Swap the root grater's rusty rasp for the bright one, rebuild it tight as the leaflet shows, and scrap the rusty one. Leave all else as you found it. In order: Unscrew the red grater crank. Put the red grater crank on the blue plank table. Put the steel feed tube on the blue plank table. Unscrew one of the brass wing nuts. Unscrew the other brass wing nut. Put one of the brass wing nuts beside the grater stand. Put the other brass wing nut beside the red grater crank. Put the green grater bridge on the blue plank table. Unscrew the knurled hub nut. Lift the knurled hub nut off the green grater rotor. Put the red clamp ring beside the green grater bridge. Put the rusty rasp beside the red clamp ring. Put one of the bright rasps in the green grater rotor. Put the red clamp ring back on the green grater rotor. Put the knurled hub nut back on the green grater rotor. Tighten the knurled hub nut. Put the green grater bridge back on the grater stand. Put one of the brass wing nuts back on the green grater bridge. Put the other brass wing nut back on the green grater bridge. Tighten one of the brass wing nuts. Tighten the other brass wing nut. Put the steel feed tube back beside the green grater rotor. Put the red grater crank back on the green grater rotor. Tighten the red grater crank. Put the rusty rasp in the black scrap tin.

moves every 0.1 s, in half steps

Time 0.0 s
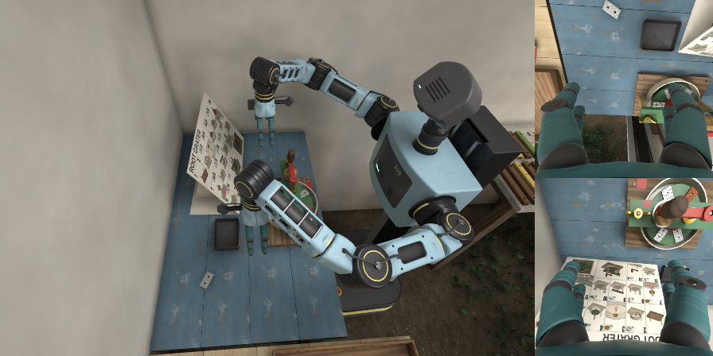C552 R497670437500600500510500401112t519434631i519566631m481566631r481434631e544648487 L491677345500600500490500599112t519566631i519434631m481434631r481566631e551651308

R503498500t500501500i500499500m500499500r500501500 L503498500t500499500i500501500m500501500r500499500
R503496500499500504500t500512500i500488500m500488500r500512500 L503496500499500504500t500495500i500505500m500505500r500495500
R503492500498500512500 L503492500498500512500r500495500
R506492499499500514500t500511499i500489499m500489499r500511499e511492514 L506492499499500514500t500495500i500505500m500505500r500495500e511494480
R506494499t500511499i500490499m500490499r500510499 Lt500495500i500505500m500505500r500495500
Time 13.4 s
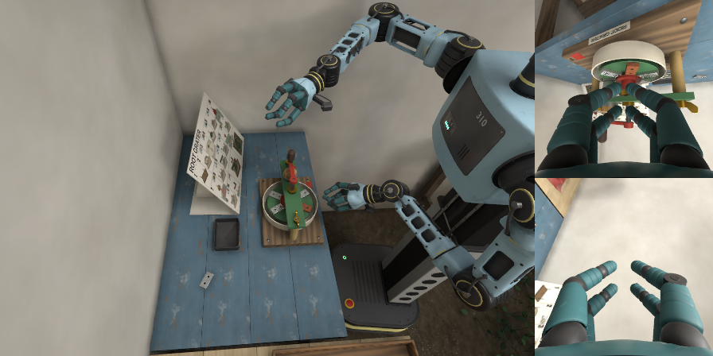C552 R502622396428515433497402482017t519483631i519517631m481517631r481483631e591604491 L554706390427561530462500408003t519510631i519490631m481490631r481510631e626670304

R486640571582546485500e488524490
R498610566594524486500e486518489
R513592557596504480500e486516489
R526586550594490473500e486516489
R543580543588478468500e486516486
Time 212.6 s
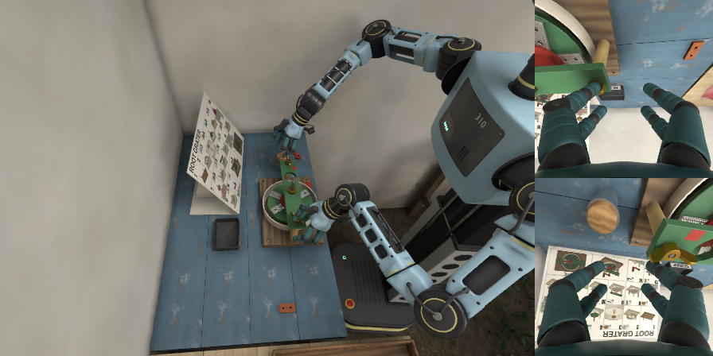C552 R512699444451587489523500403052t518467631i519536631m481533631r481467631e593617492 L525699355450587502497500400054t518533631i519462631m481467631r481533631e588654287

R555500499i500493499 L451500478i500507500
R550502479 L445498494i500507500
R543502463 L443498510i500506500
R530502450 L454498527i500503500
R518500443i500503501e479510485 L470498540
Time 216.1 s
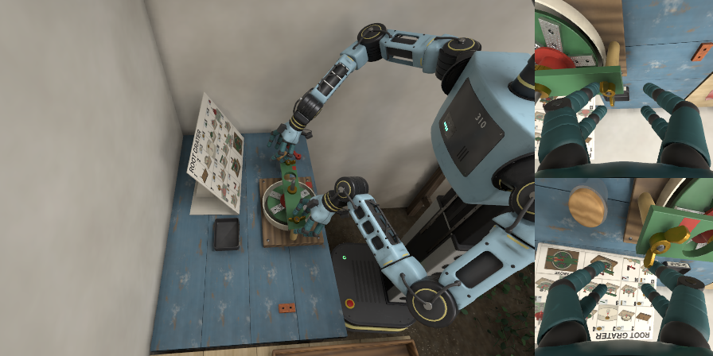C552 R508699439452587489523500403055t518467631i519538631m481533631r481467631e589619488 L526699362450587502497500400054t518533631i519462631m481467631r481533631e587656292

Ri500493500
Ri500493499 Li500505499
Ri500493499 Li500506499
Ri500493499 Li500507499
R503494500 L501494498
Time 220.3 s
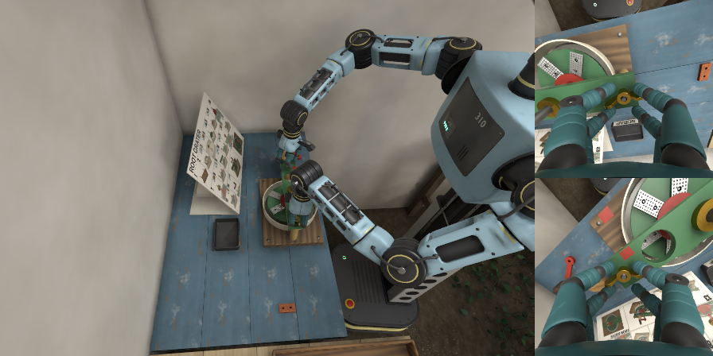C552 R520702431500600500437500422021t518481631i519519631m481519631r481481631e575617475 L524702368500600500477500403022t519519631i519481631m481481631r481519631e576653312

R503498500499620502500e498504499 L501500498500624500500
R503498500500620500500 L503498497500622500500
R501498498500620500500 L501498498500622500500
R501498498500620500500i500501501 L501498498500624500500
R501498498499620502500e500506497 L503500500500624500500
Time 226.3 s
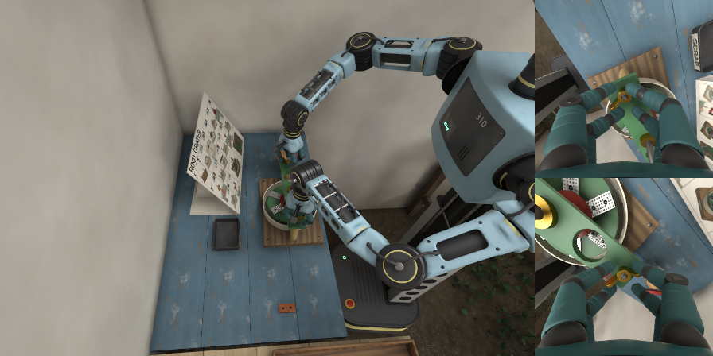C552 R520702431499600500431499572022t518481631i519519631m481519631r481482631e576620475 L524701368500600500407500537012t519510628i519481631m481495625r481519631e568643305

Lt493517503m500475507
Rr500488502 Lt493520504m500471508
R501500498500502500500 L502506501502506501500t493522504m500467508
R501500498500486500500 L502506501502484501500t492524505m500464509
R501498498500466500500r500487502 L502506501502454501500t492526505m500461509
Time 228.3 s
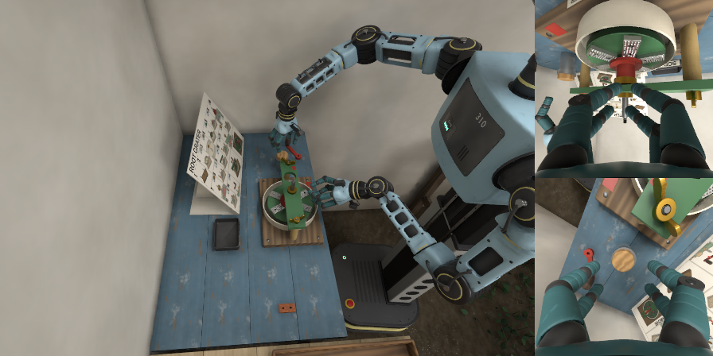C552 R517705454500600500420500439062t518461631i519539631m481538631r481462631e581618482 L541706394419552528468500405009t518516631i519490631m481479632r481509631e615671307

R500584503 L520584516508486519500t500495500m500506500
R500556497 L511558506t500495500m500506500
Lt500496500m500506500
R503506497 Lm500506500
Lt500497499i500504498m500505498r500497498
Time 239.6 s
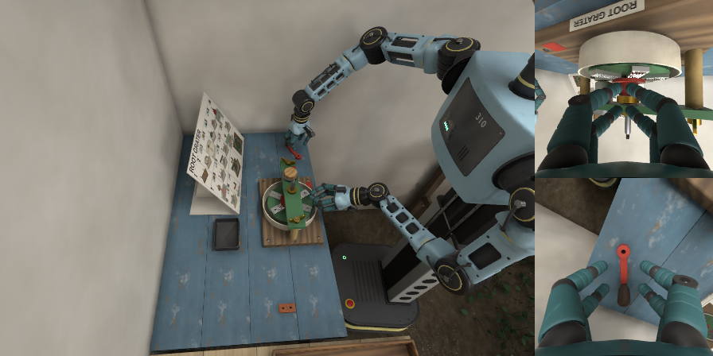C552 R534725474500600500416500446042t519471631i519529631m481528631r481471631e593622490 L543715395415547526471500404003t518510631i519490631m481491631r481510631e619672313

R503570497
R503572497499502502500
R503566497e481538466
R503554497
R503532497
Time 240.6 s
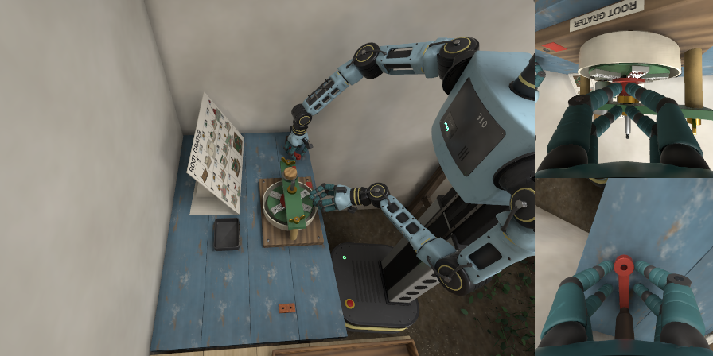C552 R534740474500600500415500447024t519481631i519520631m481520631r481478631e588632482 L543715395415547526471501404003t518510631i519490631m481491631r481510631e619672313

Rt500505500i500495500m500494500r500512500
Rt500499500i500501500m500494500r500506500
Rr500505500
Rt500508498i500489497m500491497r500507497
Rt500515495i500479492m500483492r500516492
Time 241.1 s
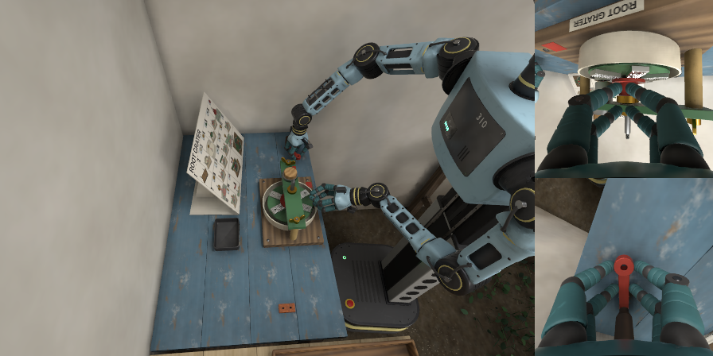C552 R534740474500600500415500447022t519481631i519519631m481514631r481486631e588632482 L543715395415547526471501404003t518510631i519490631m481491631r481510631e619672313

Rt500519492i500473488m500477488r500523488
Rt500518493
Rt500517493r500520490
Ri500475489
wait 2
R503472497
R503442497
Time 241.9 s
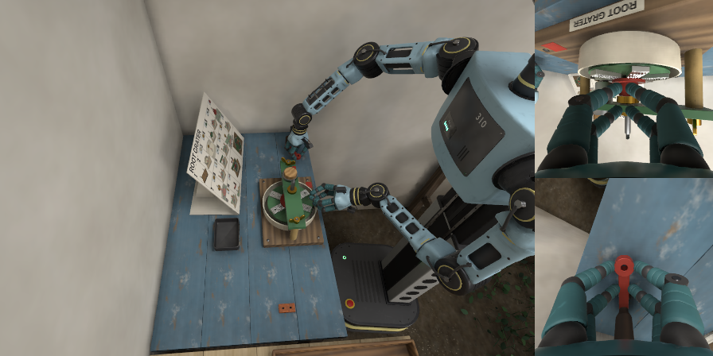C552 R534738474500600499415499447020t519483631i519519631m481513631r481487630e588631482 L543715396415547526471501404003t518510631i519490631m481491631r481510631e619672313

R501410496500496500500
R501396493500492500500
R500390484500486500500
R499388476501478498500e517446530
R496388461501464498500e509450520
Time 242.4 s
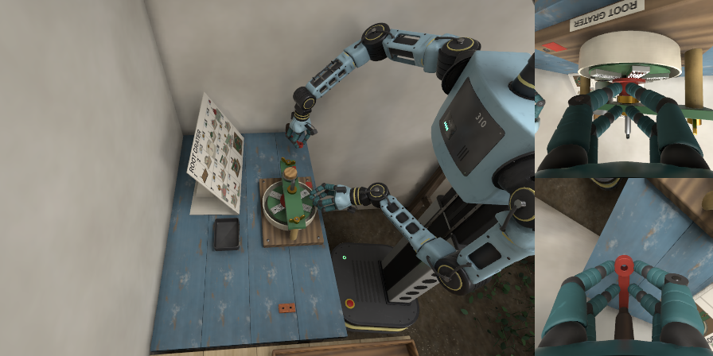C552 R533717471499600500421499439020t519483631i519519631m481513630r481487630e594620491 L543715396415547526471500404003t518510631i519490631m481491631r481510631e619672313

R493390445501448498500e503454513 L498500499
R489400421500424500500e487462500 L489508504
R487412399500402500500e470472486 L480518512498498499500
R483430378500382500500 L477524512
R482442364500370500500 L481524510
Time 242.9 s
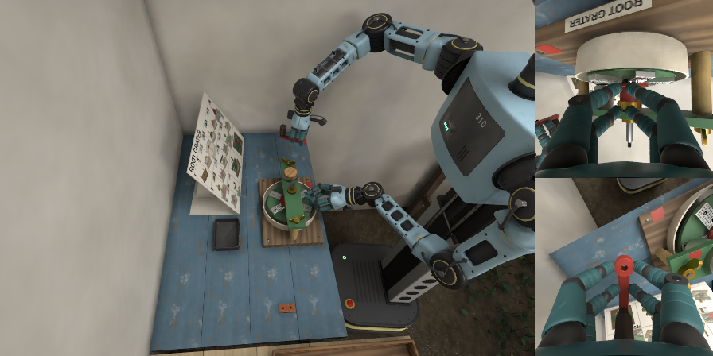C552 R530698452499600500475499403020t519483631i519519631m481513630r481487630e591612491 L540718398415547525472500404003t518510631i519490631m481491631r481510631e617672316

R481452358500364500500 L488522506
R483454357500362500500 L494518501
R483456357500362500500e429488429 L498514499
R481456358500362500500e429484419
R482458361500366500500
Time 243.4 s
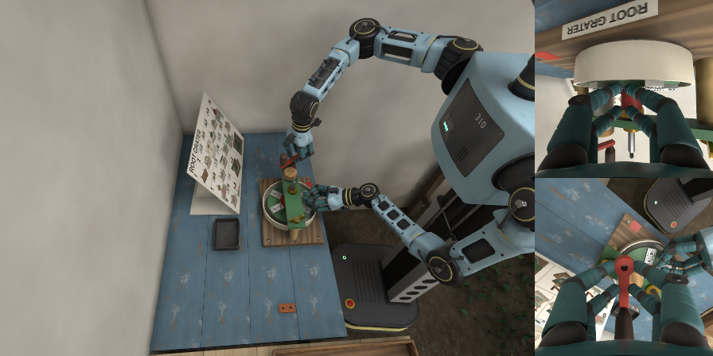C552 R526688422501600500570500429020t519483631i519519631m481513630r481487630e576610478 L538721398415547524472500404002t518509630i519490631m481491631r481510631e616672318

R482462364500370500500 Lt501501501
R484470374500380500500 Lt501502501
R486480388499392502500
R491502413499416502500e473504432 Lt501502501
R494520438499440502500
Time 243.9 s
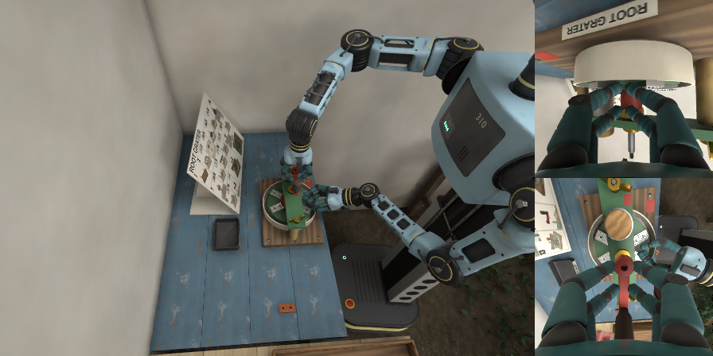C552 R522684397501600501600499502020t519483631i519519631m481513630r481487630e565610458 L538721398415547524472500404003t519509631i519490631m481491631r481510631e615672319

R497522466499466502500
hold
hold
hold
hold
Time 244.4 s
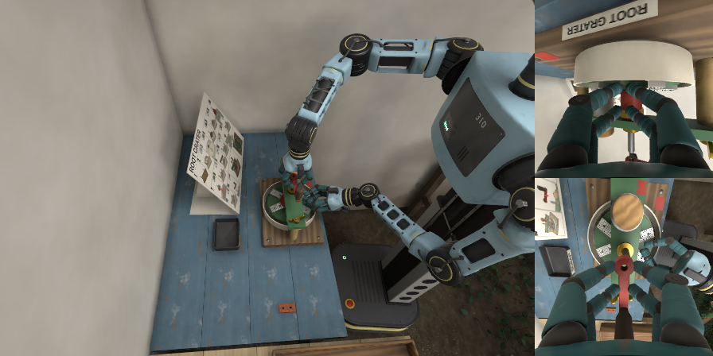C552 R522687395501600500599499513020t519483631i519519631m481513630r481487630e564611454 L538721398415547525472500404003t519510631i519491631m481491631r481510631e616672319

Ri500474488
R502500501
hold
R503500503
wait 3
Lt500501501
R505500497
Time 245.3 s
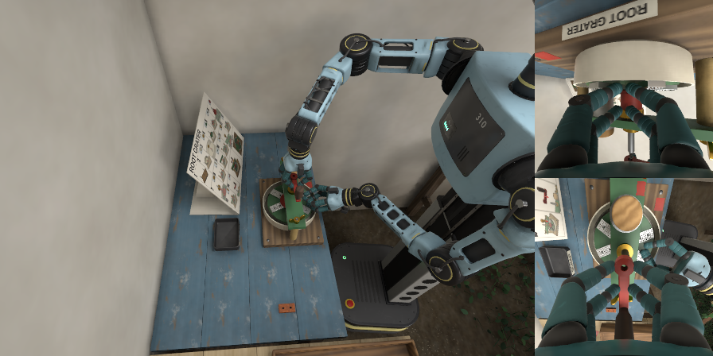C552 R522687395501600500599499513020t519483631i519519631m481513630r481487630e564611455 L538721398415547525472500404003t519510631i519491631m481491631r481510631e616672319

R507502495
R507504495 Lt500502500
R505506497
R504510498
R501512498 Lt500501500i500499500
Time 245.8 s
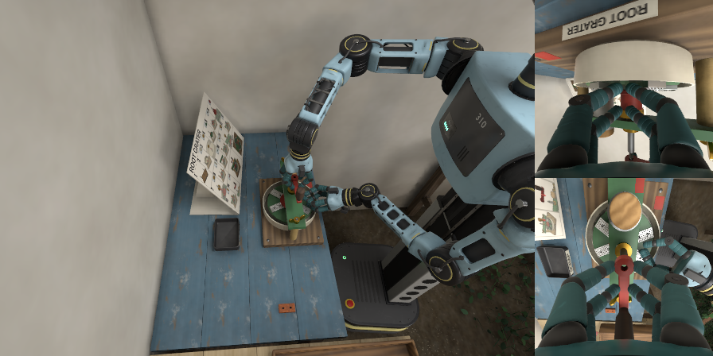C552 R523688395501600500599499513020t519483631i519519631m481513630r481487630e564612455 L538721398415547525472500404003t518510631i519491631m481491631r481510631e616672319

R501512498
R501512498
Li500499500
hold
hold
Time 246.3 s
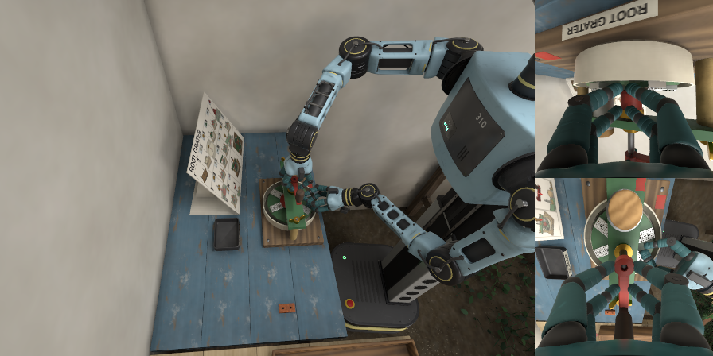C552 R523691394501600500599499512020t519483631i519519631m481513630r481487630e564613454 L538721398415547525472500404003t518510631i519491631m481491631r481510631e615672319

R496500499500534500500
R489500501500570500500
R483500505500608500500e498502493 Li500498501
R481500508500628500500t499516494r500519492e498502493 Lt501499500
R483500512500640500500
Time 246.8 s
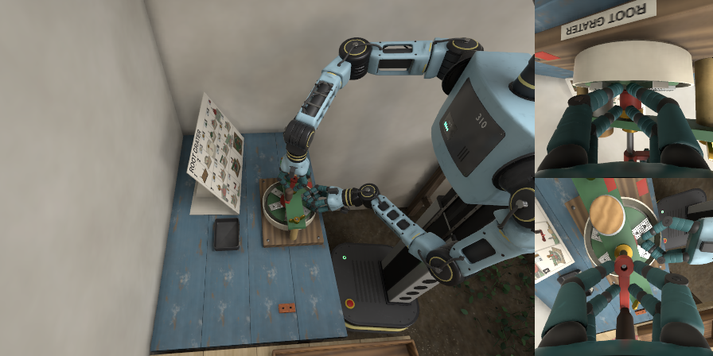C552 R520691395501600500592499461020t519482631i519518631m481514631r481487630e564614453 L538721398415547525472500404004t518511631i519491630m481491631r481510631e615672318

R486500514498644499500
R490500518500640500500e504500511 Li500498501
R493500518500626500500t500513496i500480492m500483493r500514494 Lt501498500
R497500513500586500500t500504499i500493498m500494498r500505498 Li500498501
Rt500499500i500501500m500501500r500499500 Lt501498499
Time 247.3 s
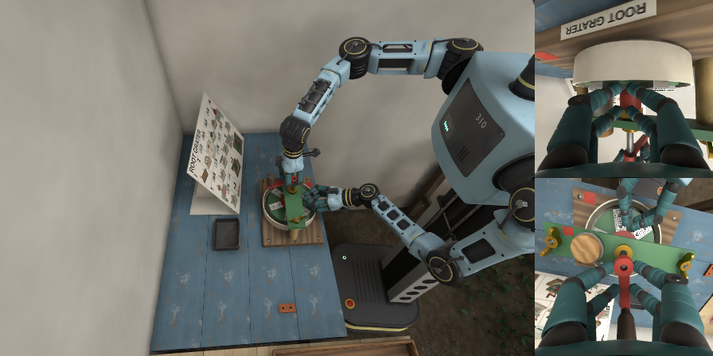C552 R518691399500600499521499402021t518481631i519518631m481515631r481487630e565614455 L538721398415547525472500404004t519510632i519490631m481491631r481510631e615672318

R502502501500514500500t500497500i500504500m500503500r500497500
Rt500496500i500506500m500504500r500495500
Rt500493500i500508500m500510500r500487501
Ri500505500m500510500r500489501 Lt500499500
R503498500t500498500m500506500
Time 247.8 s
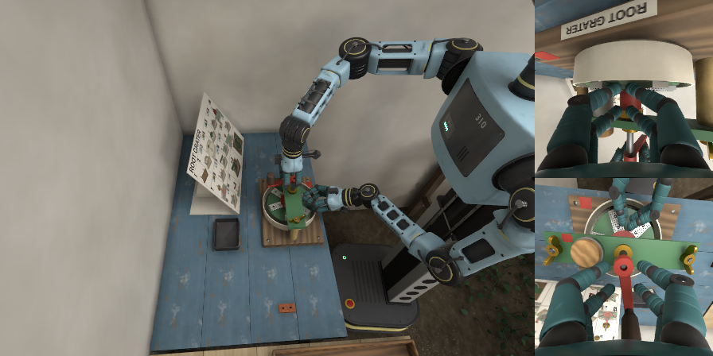C552 R518691399500600499514499401036t518474631i519526631m481524631r481477631e565614455 L538721398415547525472500404003t519509631i519489631m481491631r481510631e615672318

Rr500497500
Li500500501
R500496500
R490480497499500502500
R477462494498500506500 Li500499500
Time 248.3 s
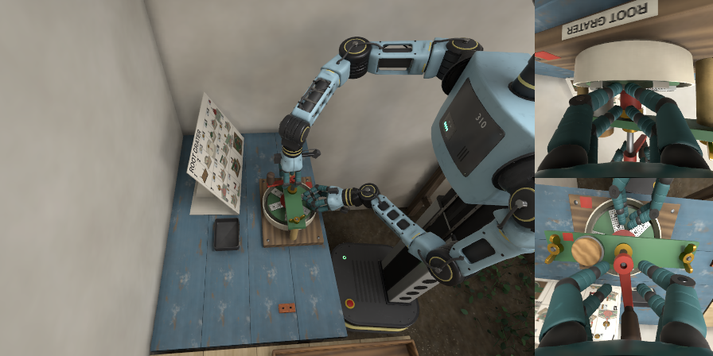C552 R517689399500600499514499401036t518474631i519526631m481526631r481474631e565614455 L538721398415547525472500404002t519509631i519490632m481491631r481510631e615672318

R458458489499500517500 Lt500501500i500499500
R443466484497500529500
R434478482497500539500
R436484484496500540500t501507500i500494500m500493500r500506500
R455492489497500529500t501513500i500488500m500487500r500512500
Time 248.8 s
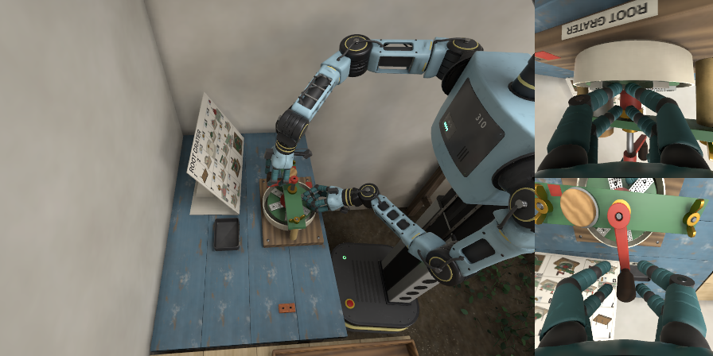C552 R504683396478598497515500401030t519478631i519524631m481523631r481477631e564611454 L538721398415547525472500404003t519509631i519490631m481491631r481510631e615672318

Rt500513500i500488500m500487500r500512500 Lt500501501i500500499
Rt500506500i500489500m500494500r500506500
Rt500504500i500494500m500495500r500506500
Rt500504499i500496499m500495499r500504499
Rt500509496i500490495m500487495r500512495 Li500500501
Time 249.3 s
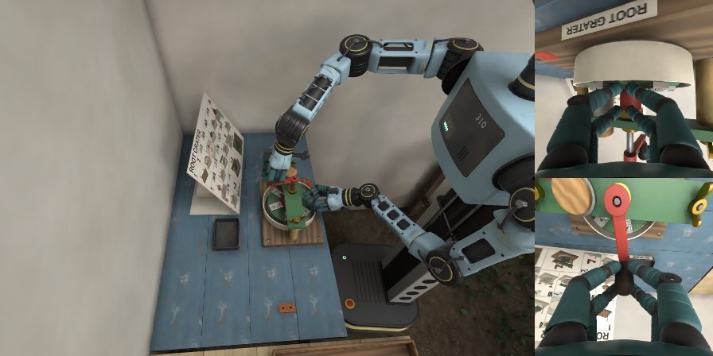C552 R502683395474597496515500401006t519490631i519512631m481511631r481488631e564611454 L538721398415547525472500404003t518509631i519490630m481491631r481510631e616672318

Rt500501500i500499500m500499500r500501500
Rt500498501
Rt500496502m500504502
Rm500503501
Rt500499500i500501501m500501500
R500498503t500498500i500503501m500502500r500498500 Lt501501500
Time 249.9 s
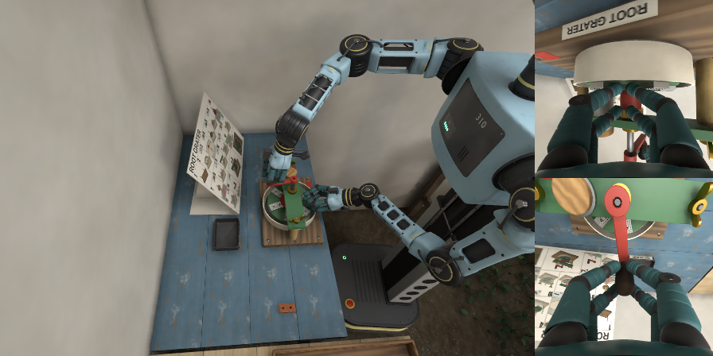C552 R502683395474597496515500401007t519488632i519511631m481512631r481489631e564611454 L538721398415547525472500404002t518510632i519491631m481491631r481510631e615672318

R498498519e504492514 Lt501501499i500499500
R494498542t500499500i500503500r500498500
R500500572 Li500498501
R514500594 Lt501499500
R544500614i500497499
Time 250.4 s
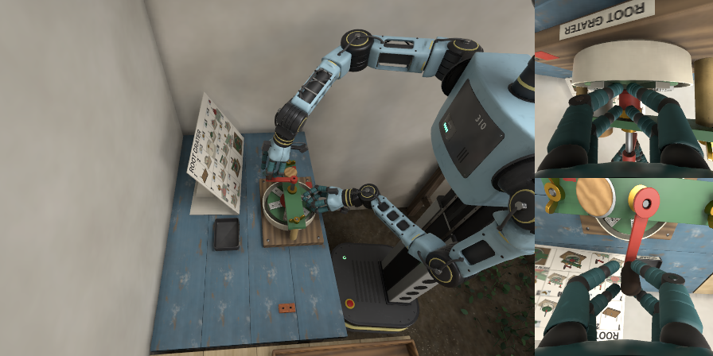C552 R502683405474597496515500401014t519487631i519517632m481514632r481487631e566610462 L538721398415547525472500404004t519511631i519491631m481491631r481510631e616672318

R578500620i500496498e566482618 Lt500498499i500503499m500505498r500495498
R628500599500500500500m500499499 Lt500494498i500509496m500510496r500490496
R666500563i500496498 Lt500493497i500511495m500512495r500488495
R684500496i500496499 Li500507497m500508496r500492496
R677500432i500496499 Lt500501501i500494502m500496501r500503501
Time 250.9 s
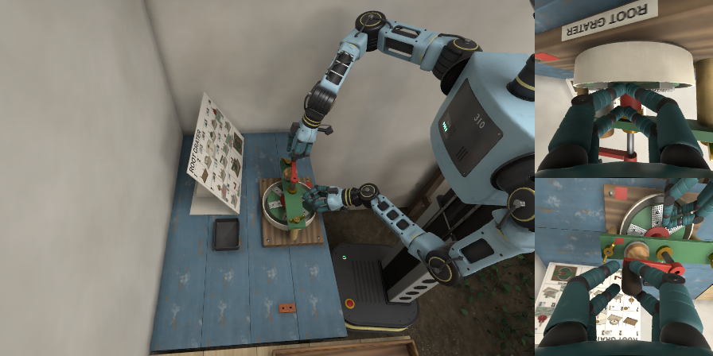C552 R528683423473596496514500401013t519487631i519516631m481513631r481487631e583608485 L538721398415547525472500404000t518508630i519496629m481494630r481506630e616672318

R639502371e453512446
R591502332i500493498 Lt500501501r500503501
R527502313i500491498
R467500313i500496499m500502501 Li500495502
R399498340i500501501 Li500494502
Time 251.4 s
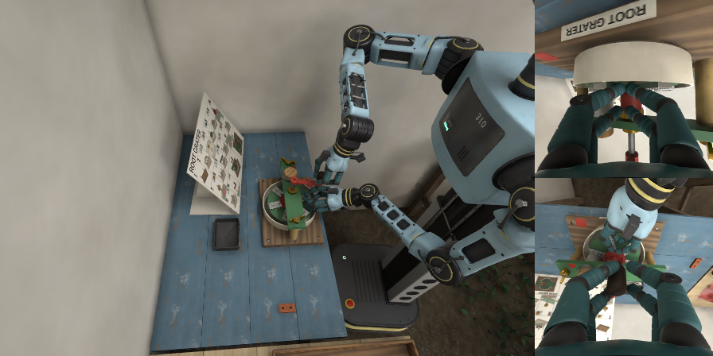C552 R543684390474597497514501401007t519487631i519510630m481512631r481484632e568612464 L538721398415547525472500404000t518509631i519494629m481491631r481509631e615672318

R350498383r500503499 Li500493503
R317498452r500504499e478506407 L500502500
R310498518t499498500r500504499e489500444 Li500493503
R331496590i500501500r500504499 Lt501501500i500492503
R368496643t499497501r500504499
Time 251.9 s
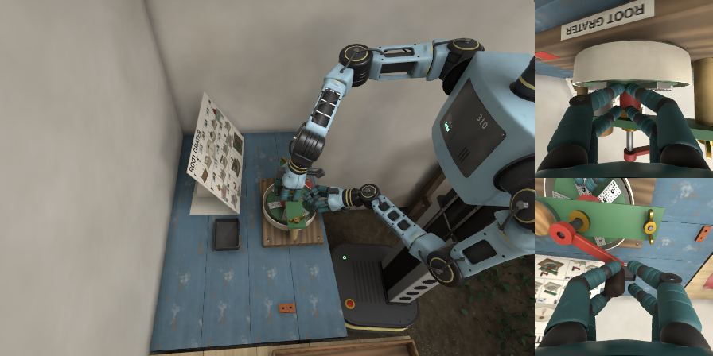C552 R508684381476597497514501401007t519490630i519512631m481513631r481484632e562614445 L539721398415547525472500404000t518509631i519493630m481491631r481509631e616672318

R429496679r500506499 Li500492503
R488496694t498493503r500508498e547488644 Li500491503
R555496682t498490503r500509497e569480662
R606496658t498486504 Li500491503
R655502601t498488503r500502499 Lt500501501
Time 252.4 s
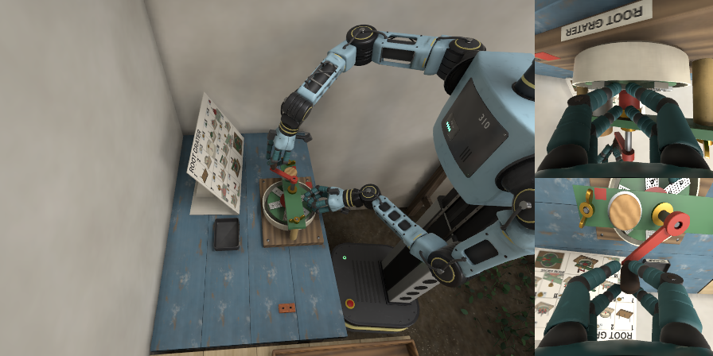C552 R508683417473596496514500401012t519486631i519514631m481515632r481490630e573611474 L539721397415547525472500404004t519510631i519489631m481491631r481509631e615671318

R689506538t499500500r500498500 Li500495502
R692504461t500504499i500496499r500497501e545502547 Lt500501501
R670502399i500494498r500497501e489510488
R617500347
R563500319
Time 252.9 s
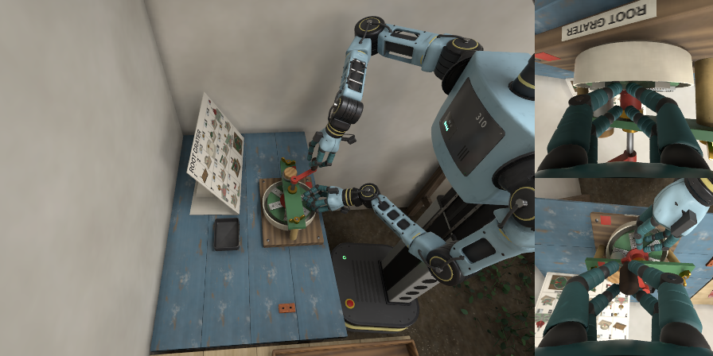C552 R543684410473596496514500401010t518486631i519513631m481513631r481488631e580612482 L538721398415547525472500404004t519510632i519490632m481491631r481509631e615672318

R494500312i500499500
R432500323i500501501 Li500495501
R372498362
R332498415i500501500r500503499e467500383
R314498488r500504499e484496430 Lt500499499
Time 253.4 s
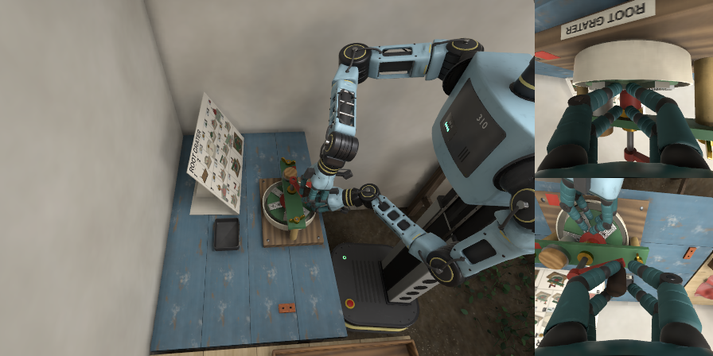C552 R528684376475597498514501401009t519488631i519513631m481513631r481485632e564617449 L538721398415547525472500404004t519510632i519490631m481491631r481509631e615672318

R318496553e493494468
R351496619t500498501e503496525
R394496664r500506498e515496574
R460496692t499494502e534494626
R521498693t498491503r500509497e558488656 Li500496502
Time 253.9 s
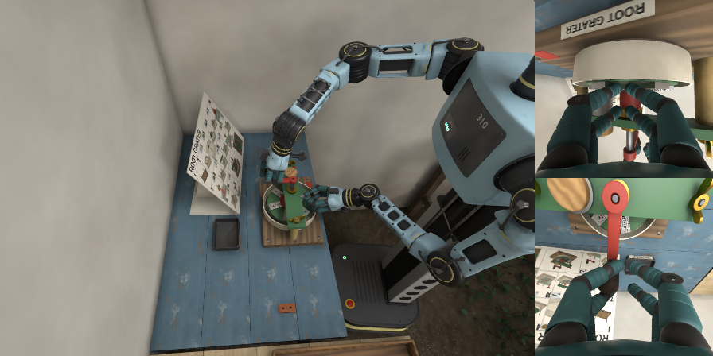C552 R500684399476597496514500401003t521493629i519513631m481513631r481484632e565616455 L539720398415547525472500404003t519509631i519490631m481491631r481509631e616671318

R583498671t498489503e584482669 Lt500501501
R626500639t498485505r500506498
R671506572501498498500r500502500
R695504504t499500500r500498501 Li500497501
R685502429t500504499i500498500r500496502
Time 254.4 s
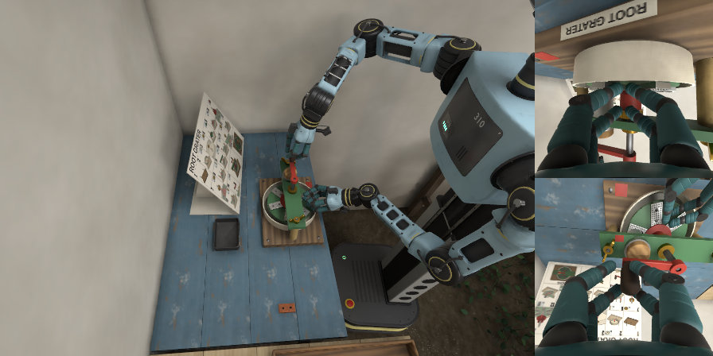C552 R526684423473596496514500401016t518483633i519515631m481513631r481491630e584613486 L538721398416548525472500404002t518510631i519492631m481491631r481509631e616672318

R651500373r500496501e465518461 Li500495502
R589500330i500496499
R532500315t500506499i500494499m500494499r500505500
R473500334t500506500i500494500m500499500r500501500
R434500372t500506500 Li500494501
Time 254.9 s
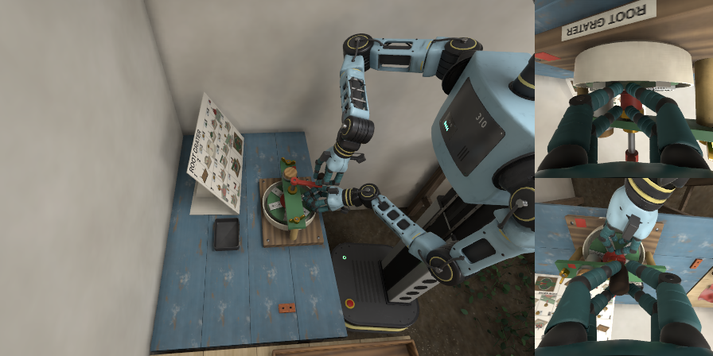C552 R543684390474597498514501401003t519491631i519510631m481510631r481486632e570619466 L538721398416547525472500404002t518510632i519491631m481491631r481509631e616672318

R414498419t500505500i500496500
R410498458t500503498i500494497m500493497r500511496 Li500494502
R417498481t500512493i500478488m500477489r500527487
R427498492t499519488i500466477m500466478r500537477
R436498499t499521486i500463472m500469477r500535475e494492482 Lt501500499
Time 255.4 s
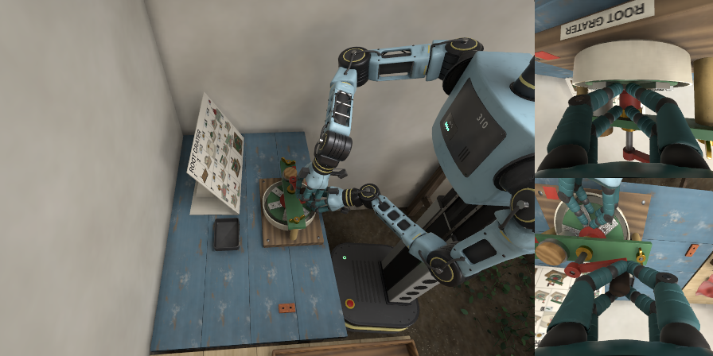C552 R527684378475597497514501401000t520499628i519508631m481503628r481492630e565620451 L539721398415547525472500404002t518510632i519492630m481491631r481509631e616672318

R439496505e494490485 Lt501499499
R444496511 Li500491503
R448496517t498518488 Li500488504
R454498522 Li500486505
R460498524 Li500484505
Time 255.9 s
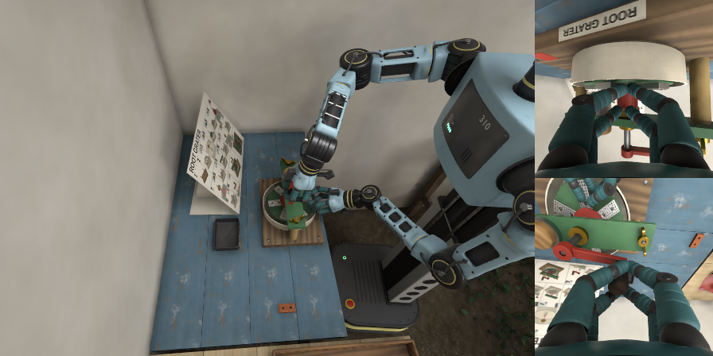C552 R518684377475597497514500401000t521500627i519508631m481502628r481493630e564619448 L539720396415547525472499404000t518511631i519498628m481491631r481509631e616672318

R468498523 Lt501498499i500482506
Li500480506
Lt501497499i500478506
Lt501497500i500477507
Lt501497500i500475507
R486498517t498516489m500472478 Lt501497500i500474507
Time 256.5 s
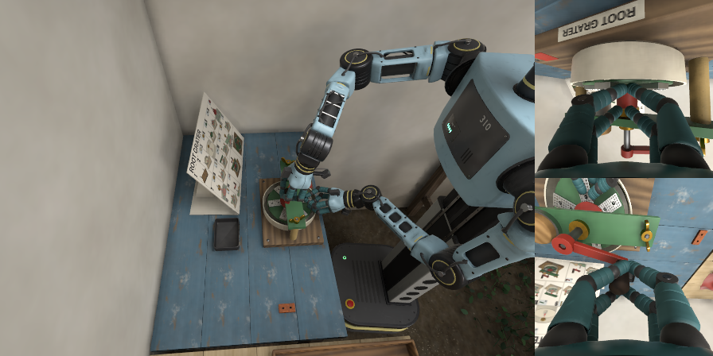C552 R515684378475597497514500401000t521501627i519509631m481502628r481493630e564619448 L539720396415547525472499404000t518510631i519497629m481491631r481509631e616672318

R492498516t498508494i500471481m500481487r500524484 Li500473507
R499500514t498493501i500493494m500501498r500504496 Li500472507
R503500513t498481504i500509499m500516503r500489501
R507500511t498480504i500511500m500516503r500487502 Li500472506
R510498510t498479505r500488502 Li500472505
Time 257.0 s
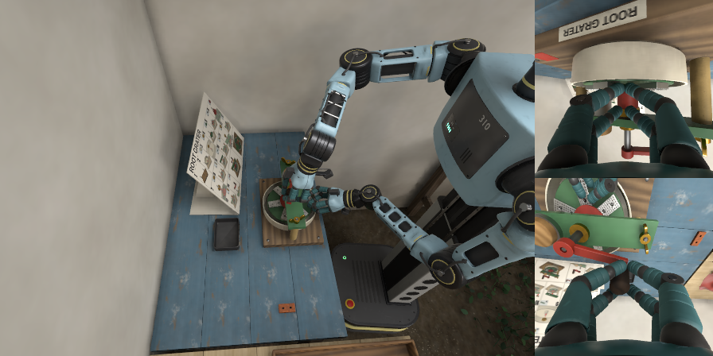C552 R517684378474597497514500401007t520492628i519515630m481513630r481486630e564619449 L539721397416547525472499404000t519507631i519492631m481491631r481509631e615672318

R512494507t498482504r500492501 L497502510t501501500i500473505
R512474502t498490501r500497500 L502490504t500502500i500479504
R513450500t499500500r500499500 L508476499i500486502
R517430504t500504499 L523464493t499504501i500493501
R524424515t501505499i500498499 L534460489i500503500
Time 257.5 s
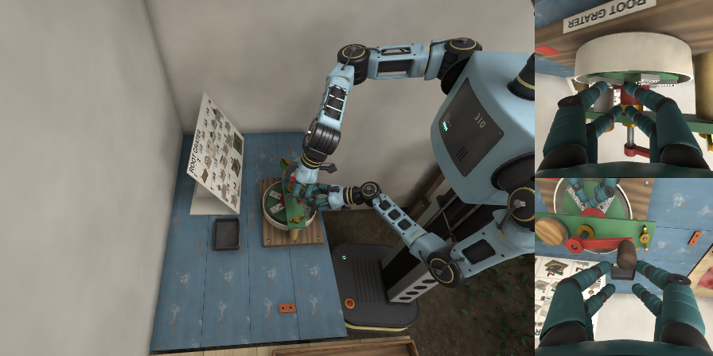C552 R519677379474596497514500401029t518477631i519522631m481519631r481480631e564616451 L539718398416548525472500404023t519509631i519469635m481491631r481509631e617672317

R544434541i500498500e509466552 L530446488i500517497
R566446572t500502500i500499500e524470584 L516430487498498499500i500519496
R583460594e539476604 L497416475498496493500i500515496
R589466603e553482613 L485414455494494485500t500506500i500502497m500493500r500507500
R582470593 L474426424493490474500t500515500i500489499m500484500r500516500
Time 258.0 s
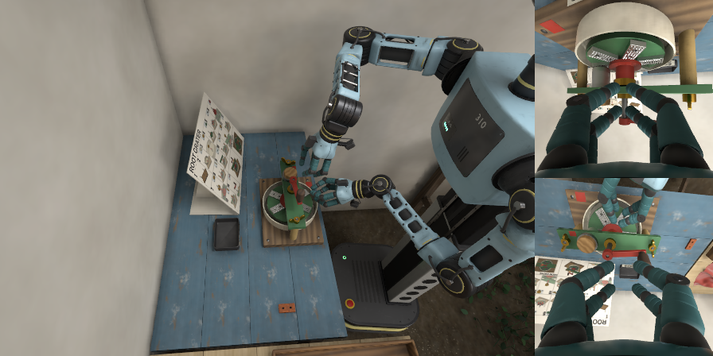C552 R533665393473596496515500401024t519480631i519520631m481519631r481480631e570610468 L542703393417551523473500404008t518511631i519487632m481489631r481511631e620672311

R570476575 L467444395492488465500m500486500
R546486545 L462466373490486458500
R522494521 L456482361491484454500
L456492355489484450500
L454494354491482448500
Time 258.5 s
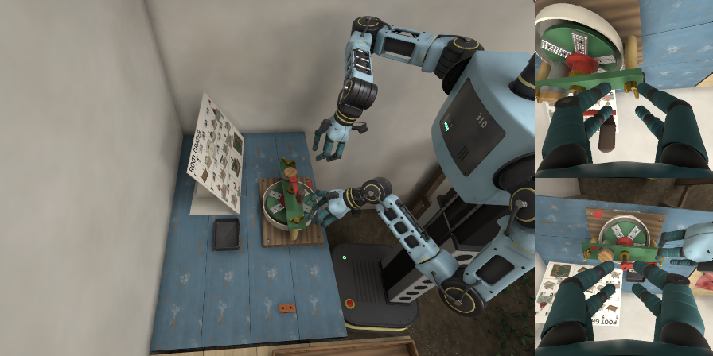C552 R542662403473596496515500401024t518480631i519520631m481519631r481480631e576608479 L534696367435575512483500401033t518525631i519476631m481476631r481525631e615669300

L454494354492482450500
L454496354493482448500
L454496354496482448500
L456498355496482448500
L455506360498484449500
